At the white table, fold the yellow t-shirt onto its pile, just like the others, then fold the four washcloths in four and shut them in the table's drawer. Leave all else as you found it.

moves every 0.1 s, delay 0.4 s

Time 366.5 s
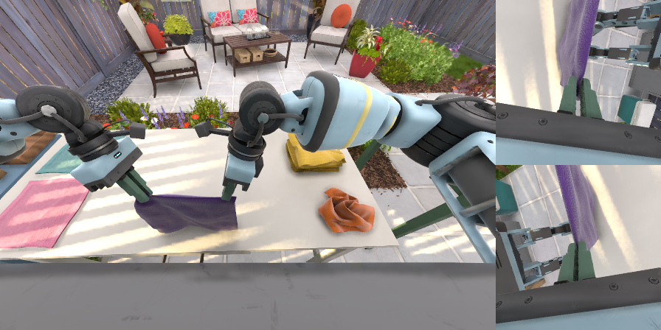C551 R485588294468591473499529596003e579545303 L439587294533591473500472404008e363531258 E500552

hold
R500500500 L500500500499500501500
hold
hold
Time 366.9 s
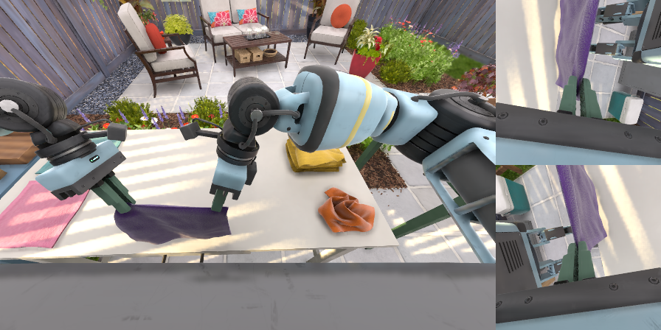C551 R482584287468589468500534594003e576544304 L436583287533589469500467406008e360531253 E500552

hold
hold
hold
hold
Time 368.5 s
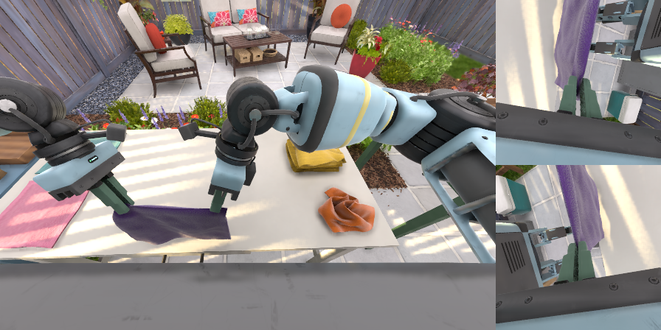C551 R482584287468589468500534594003e576544304 L436583287533589468500466406008e360531254 E500552

hold
hold
hold
hold
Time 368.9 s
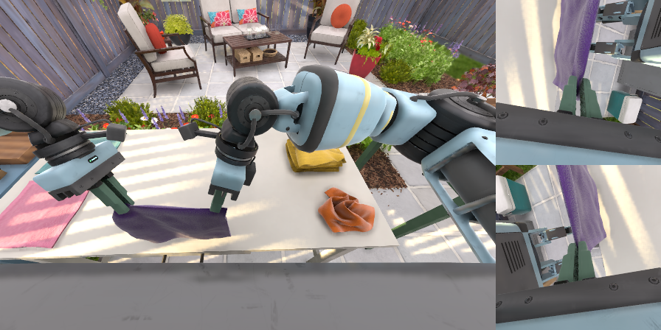C551 R482584287468589468500534594003e576544304 L436583287533589468500466406008e360531254 E500552

hold
hold
hold
hold
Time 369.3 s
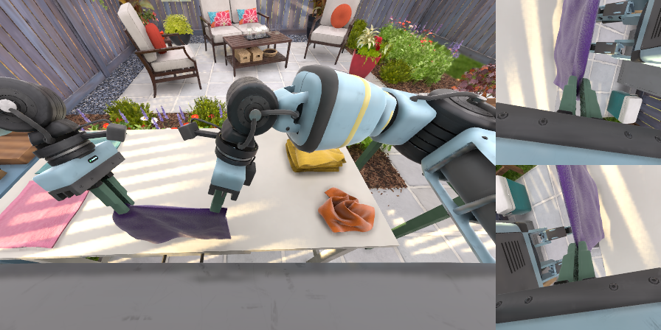C551 R482584287468589468500534594003e576544304 L436583287533589468500466406008e360531254 E500552

hold
hold
hold
hold
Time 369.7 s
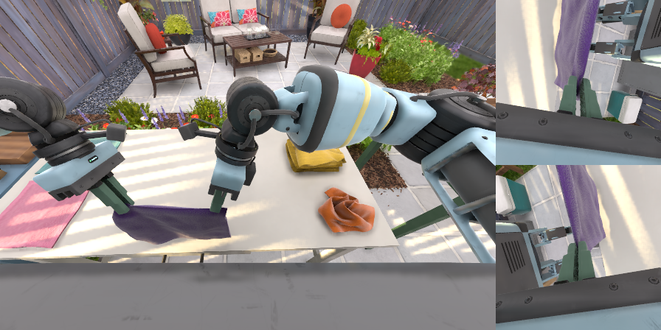C551 R482584287468589468500534594003e576544304 L436583287533589468500466406008e360531254 E500552

hold
hold
hold
hold
hold
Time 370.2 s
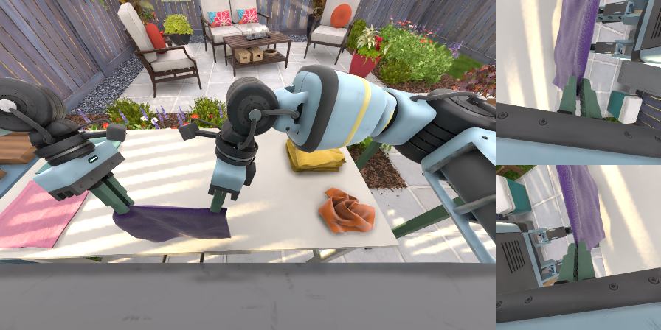C551 R482584287468589468500534594003e576544304 L436583287533589468500466406008e360531254 E500552

R501501494499500500500 L500501493498500500500
R501501486498500500500 L500501486497500500500
R500504480496500500500 L500503480496500500500
R500506479495500500500 L499506479496500500500
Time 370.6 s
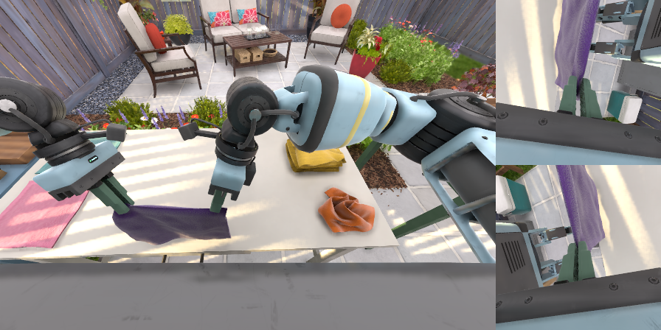C551 R482584287468589468500534594003e576544304 L436583287533589468500466406008e360531254 E500552

R500510483496500500500 L499510483496500500500
R500513488497500500500 L500513488497500500500
R501517493497500500500 L500516492497500500500
R501518497 L500517497
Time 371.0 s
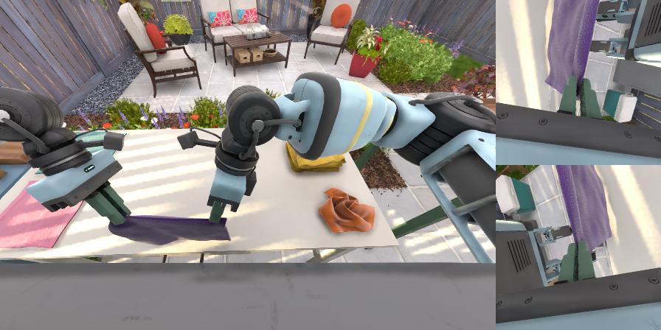C551 R482585280467587463500539592003e577547304 L436585279533587464500461408008e359533250 E500552

R500514506 L500514507
R500509516501500500500 L500510516501500500500e505496511
R500507524 L500508523
R500508528502500500500 L500508527501500500500
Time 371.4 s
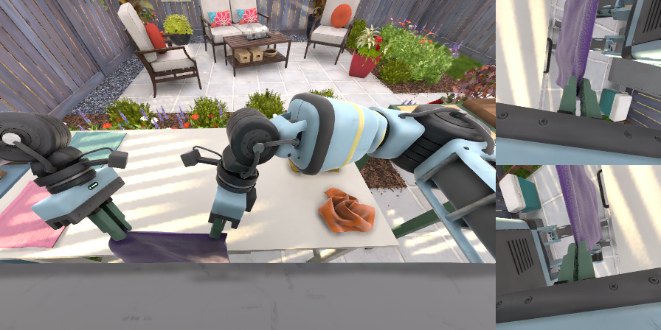C551 R483592276467586460500542591003e577552303 L436591276533586460500458409008e358535250 E500552

R500513527 L500512527501500500500
R500514526502500499500 L500513527502500500500
R500516526502500499500 L500516526502500500500
R499517526502500500500 L500517526502500500500
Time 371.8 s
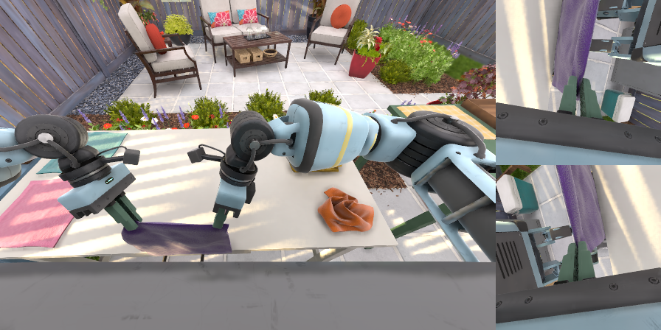C551 R482597286467586461500541591003e577554303 L436596285533586461500459409008e361535256 E500551

R500517526502500500500 L501517526502500500500e510500517
R500516526503500500500 L501516526503500500500
R500516527504500500500 L500516526503500500500
R499516527504500500500 L500516526504500500500
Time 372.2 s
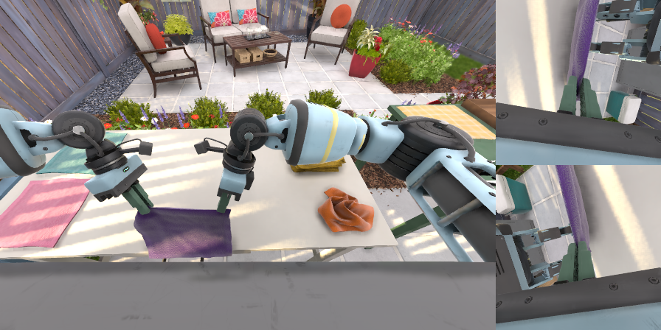C551 R482604297468587463500539592003e576557303 L436603297533587464500461408008e365537264 E500552

R499515526504500500500 L500516527504500500500
R500515526504500500500 L500515527503500500500
R500514527504500500500 L500514526504500500500
R500512526504500500500 L501512526505500500500
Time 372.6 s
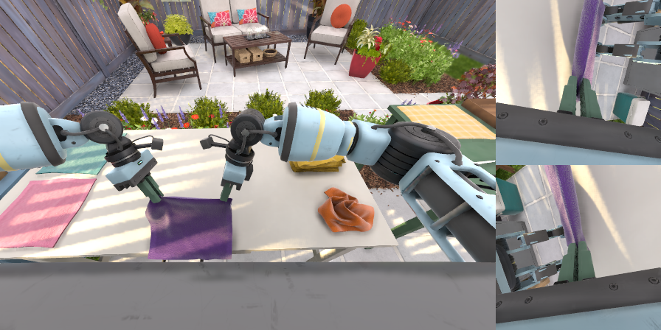C551 R482611308468589467500534594003e573559303 L436610308533589468500466406008e370538271 E500552

R500511526505500500500 L501511526505500500500e510501511
R500510526506500500500 L500510526506500500500
R500509526506500500500 L500509526506500500500
R499507525506500500500 L500508525506500500500
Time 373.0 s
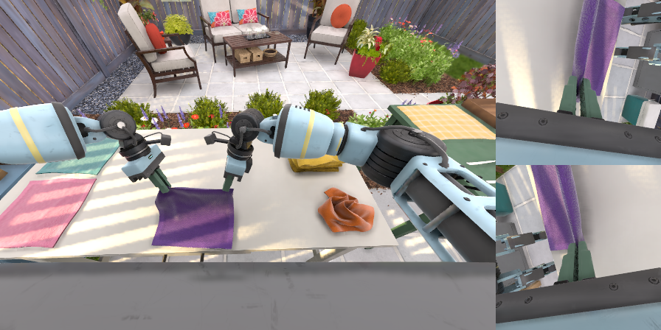C551 R482617320468591472499529596003e569561303 L436616320533590472500471404008e374541277 E500552

R499505520505501500500 L500506519505500500500
R500503514504501500500 L500503514504499500500
R500501507 L500501507
L500501502501500500500
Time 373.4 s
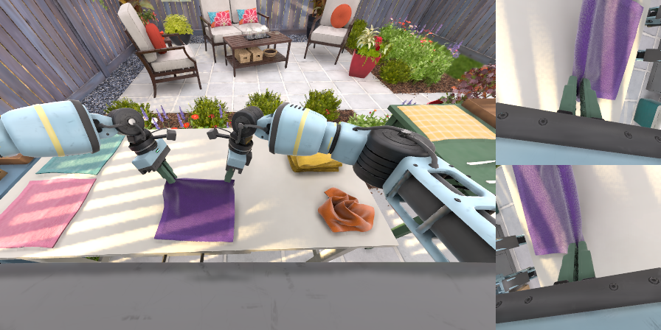C551 R482621331468593480499521598003e565561303 L436620331533592480500479402008e379542282 E500552

R500500500
L500500500501500500500
hold
hold
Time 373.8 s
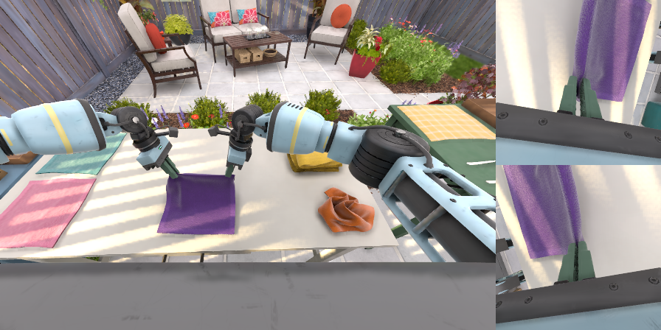C551 R482621335468593483500518598003e564561303 L435621335533593483500482402008e380543283 E500552

hold
R500499495503500500500 L500499495502500500500
R500498489505500500500 L500497490505501500500
R500496482507501501500e517492501 L500496484508501500500
R500497478509501501500 L500496480510501500500
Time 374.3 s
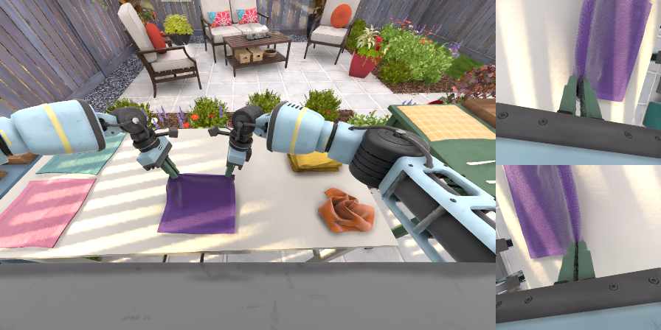C551 R482621335468593483500518598003e564561303 L436621335533593484500483402008e380543282 E500552

R500499476510501500500 L500498477510501499500
R500500476510500500500 L500500478510501499500e482495477
R500504476510500500500 L499504478510500500500
R500508477510500500500 L500507477510500500500
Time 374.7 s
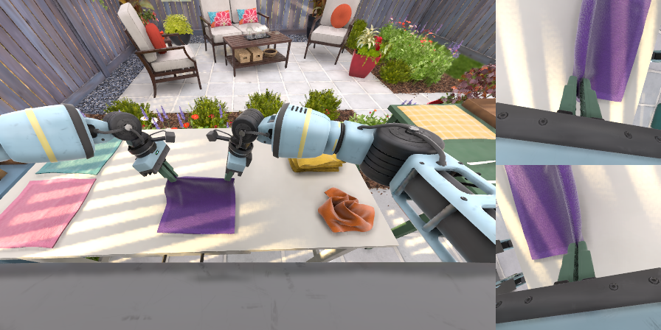C551 R482620328467594494501507600003e571558303 L436620328532594493499493400008e373541276 E500552

R500512477510500500500 L500511477510500499500
R500513479510500500500 L500512479511500499500
R500514481509500500500 L500514480510500499500
R500514483508500500500 L501514482508500500500
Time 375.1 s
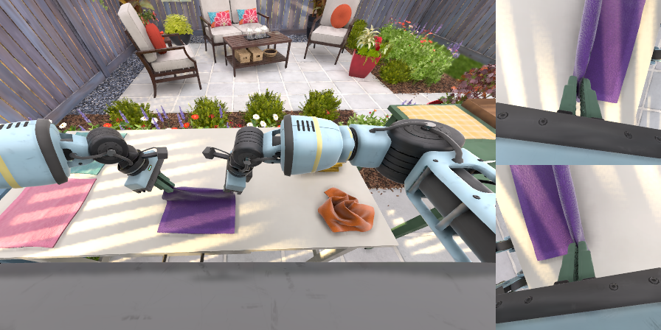C551 R482622318467594509501491600003e575557303 L435621318532594508498508400007e366540266 E500552

R500515484507500500500 L501515485507500500500
R500517485507500500500 L500517486507500499500
R500517488506500500500 L500517488506500499500
R500516491506500500500 L500516491506500500500
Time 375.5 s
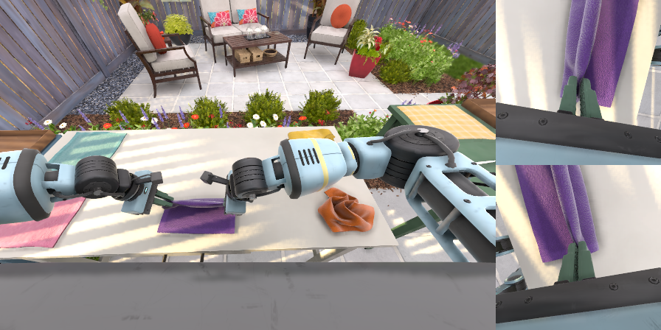C551 R482628309467592522501478597003e575561302 L436627310533592521499523403007e361544258 E500552

R500516493504500500500e495510498 L500515493505500500500
R500515494502500500500 L500514495
R500511497 L500511497501500500500
R500508498501500500510 L500508498501500500504
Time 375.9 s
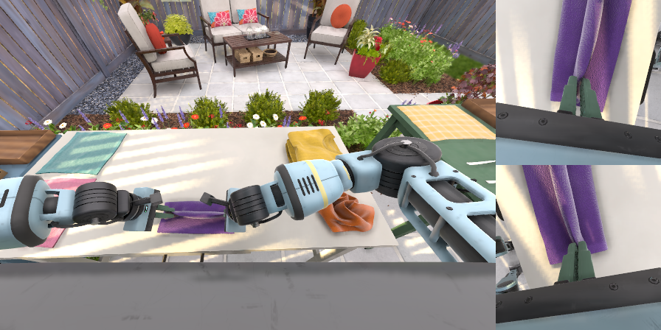C551 R482635304467589530501468595003e574567301 L436635304533590529499532405007e360549254 E500552

R500504498501500500509 L500504498
R500501497500500500519 L500501497500500500511
R500499496 L500499496
R500499496500500500517 L500499496500500500511
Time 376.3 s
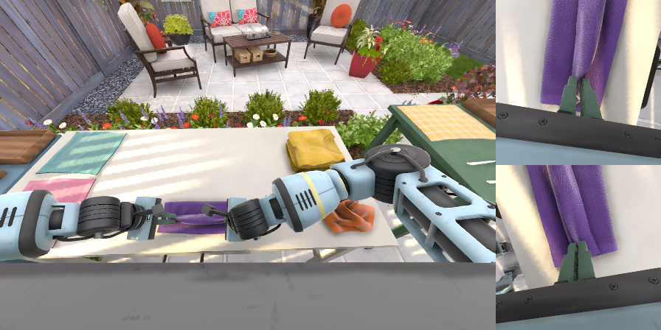C551 R482640302467589533501466594004e573570300 L436640302533589532499534406012e360551253 E500552

R500498495 L500498495
R500498494500501499511 L500498494500500500512
R500497493 L500497493
R500497493500500500500 L500497493
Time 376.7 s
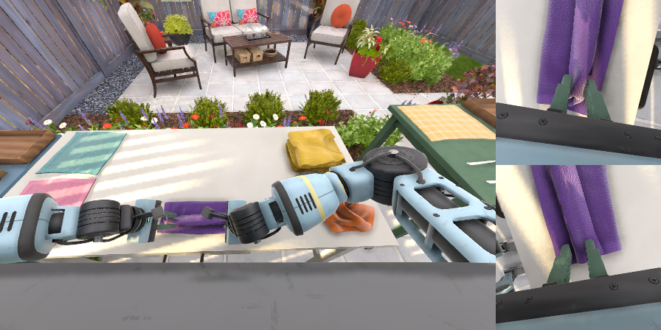C551 R482640300467589533501466594035e573571299 L436640301533589532499534406034e359552252 E500552

R500498496 L500498496
L500499499
hold
hold
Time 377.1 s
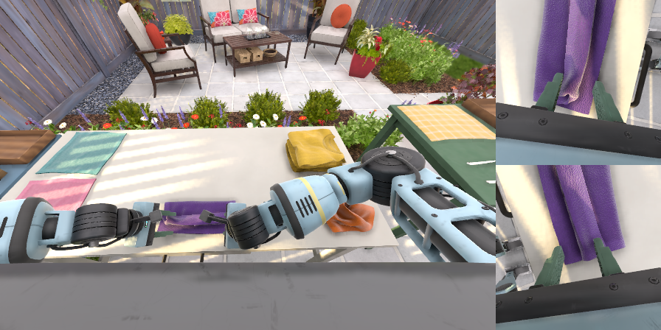C551 R482639297468589533501466594046e572571299 L436638298533589532498534406046e358551250 E500552

hold
R500496501497500499505 L499497500497499501504
R500493502493500498514 L499493501493499503513
R500491504489501497500 L499491502489500504500
R500493506486501496505 L498493503487500504506
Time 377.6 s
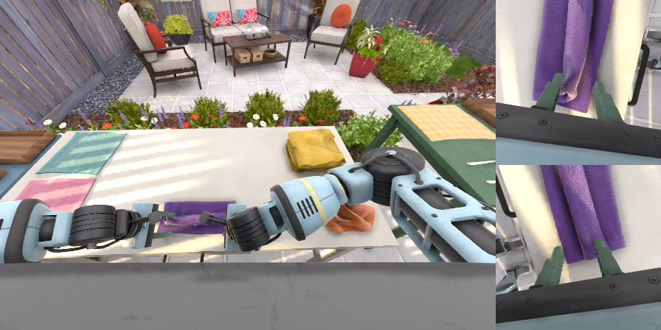C551 R482639297468589533501466594046e572571299 L436638298533589532499534406046e358551249 E500552

R500497509485500497500 L498497504485499503500
R499502512485500499505e502494502 L499502505484500502504
R500505511486500501500e502498500 L500505504486500501500
R500506508488500501500 L500507503488500500500
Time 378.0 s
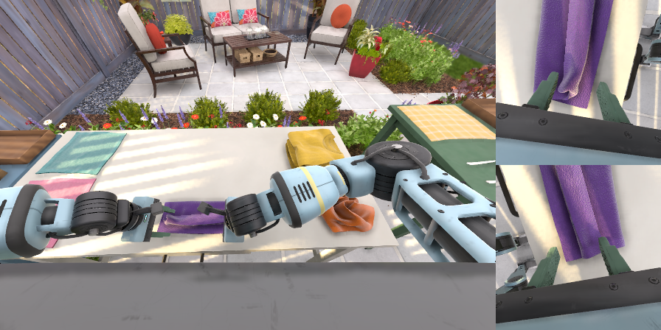C551 R482636299472594519501480598065e571567301 L435635298529594519498520402065e360548254 E500552

R500509504492500500500 L500509501492500500500
R500512500496500500500 L500511500496500500500
R500511499 L500511499
R500508500 L500508499
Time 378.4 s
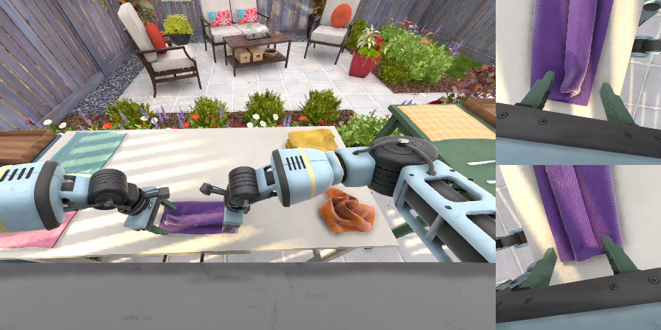C552 R482637303472596499501501600070e572566301 L435637300528596498499499400069e364547263 E500552

R500504498500500500500 L500505498500500500500
R500502494 L500502496
R500501490 L500500492
R500500488 L500499489
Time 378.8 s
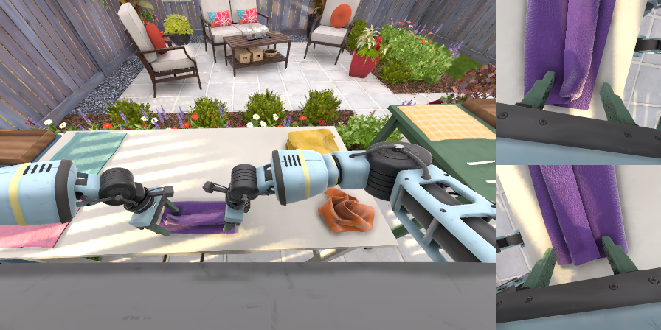C551 R482642303472596496501505600070e571569300 L435641300528596495498495400069e366549265 E500552

R501500488 L500500489
R501500488 L500500489
R500500488 L500500489
R500499487 L500500489
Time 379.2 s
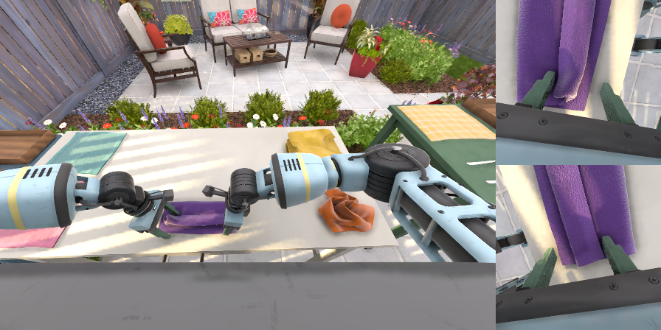C551 R482642300472596496501505600070e572570300 L435641297528596495499495400069e365549264 E500552

R500499487 L500500489
R500499488 L500499489
R500499488 L500498489
R500499487 L500498490
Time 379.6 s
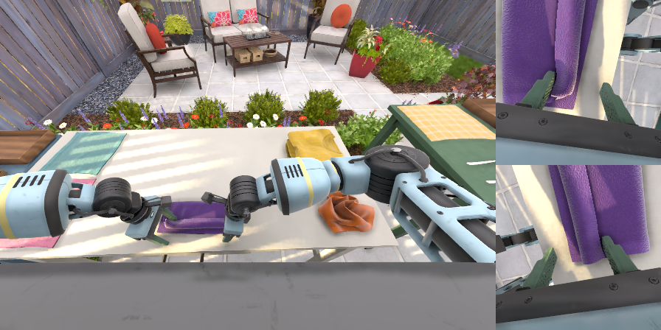C551 R482642294472596496501505600070e572570300 L435641292528596495498495400069e363550261 E500552

R500499490 L500499492
R500499493 L500499494
R500499496
L500500499
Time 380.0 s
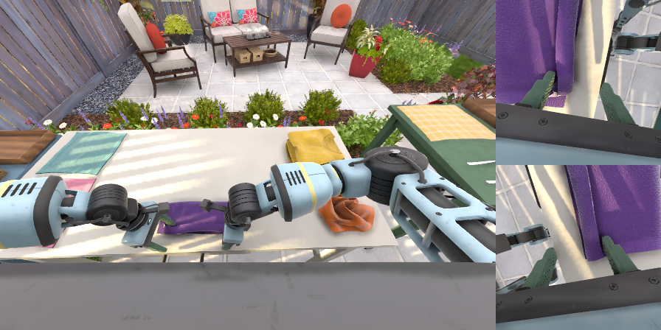C551 R482642289472596496501505600070e572571299 L435641288528596495498495400069e362550258 E500552

hold
hold
hold
hold
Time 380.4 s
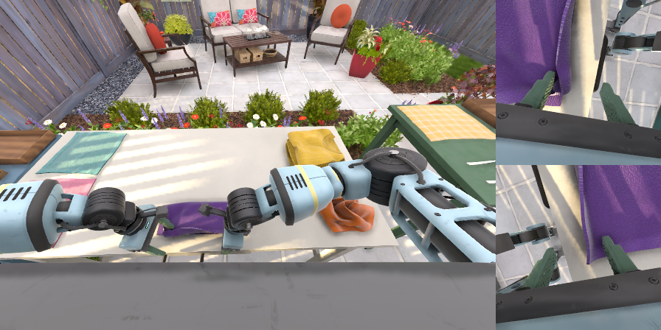C551 R482641287472596496501505600070e572571299 L435640286528596495498495400069e361550257 E500552

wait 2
R500501500499500500500 L500494501500497502500
R500501501498500500500 L500488502500495504496
R500501501497500500500 L500486503500491505500
L500487503499488505500
